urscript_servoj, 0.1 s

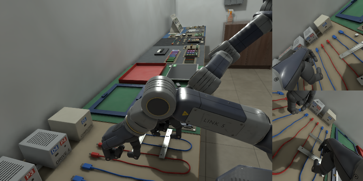R joints -44 64 -55 37 11 -79 78, 469 273 23, 0 0 -100, 100 0 0, 19, tips 17 23 106, 17 71 108, 6 43 74, -10 40 66, -21 39 60. L joints 62 48 -48 79 43 -75 -11, 553 430 69, 0 0 -100, -100 1 0, 11, tips 17 -28 107, 18 -65 108, 6 -43 74, -10 -41 66, -21 -39 60. Torso joints 550. Base. Camera 362 758 444, 34 -84 -42, -94 -33 -10
servoj([-0.7701, 1.1249, -0.9544, 0.6457, 0.1988, -1.3724, 1.3593]) # right
rq_move(205) # right
set_thumb([0.017, 0.023, 0.106]) # right
set_index([0.017, 0.071, 0.108]) # right
set_middle([0.006, 0.043, 0.074]) # right
set_ring([-0.010, 0.040, 0.066]) # right
set_little([-0.021, 0.039, 0.060]) # right
servoj([1.0845, 0.8291, -0.8356, 1.3844, 0.7485, -1.3030, -0.1863]) # left
rq_move(226) # left
set_thumb([0.017, -0.028, 0.107]) # left
set_index([0.018, -0.065, 0.108]) # left
set_middle([0.006, -0.043, 0.074]) # left
set_ring([-0.010, -0.041, 0.066]) # left
set_little([-0.021, -0.039, 0.060]) # left
set_torso([0.550])
set_base([0.000, 0.000, 0.0000])

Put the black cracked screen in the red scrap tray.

servoj([-0.7229, 1.1269, -0.9475, 0.7305, 0.1995, -1.4312, 1.3311]) # right
set_thumb([0.017, 0.024, 0.106]) # right
set_index([0.016, 0.071, 0.108]) # right
set_middle([0.006, 0.044, 0.074]) # right
set_ring([-0.010, 0.041, 0.065]) # right
set_little([-0.021, 0.039, 0.059]) # right
set_thumb([0.017, -0.028, 0.106]) # left
set_little([-0.021, -0.040, 0.059]) # left
